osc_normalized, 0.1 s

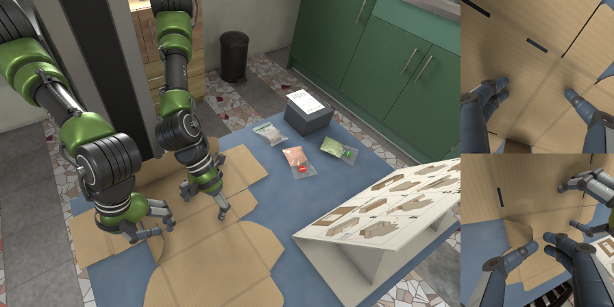R 569 -72 80, 12 42 -90, -5 91 42, 8, tips 0 -7 142, 12 18 146, -12 18 146. L 536 56 18, 2 -6 -100, 91 41 -1, 88, tips 0 53 145, 12 -52 145, -12 -53 146. Base. Camera 852 -84 640, -53 36 -77, 53 85 3

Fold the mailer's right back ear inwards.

[0.002, 0.047, -0.071, -0.033, -0.023, -0.003, 0.69, 0.000, -0.021, 0.002, 0.000, 0.000, 0.000, 0.000, 0.000, 0.000, 0.000, 0.000, 0.000, 0.000, 0.000, 0.000, -0.40, 0.000, 0.000, 0.000, 0.000, 0.000, 0.000, 0.000, 0.000, 0.000, 0.000, 0.000, 0.000]
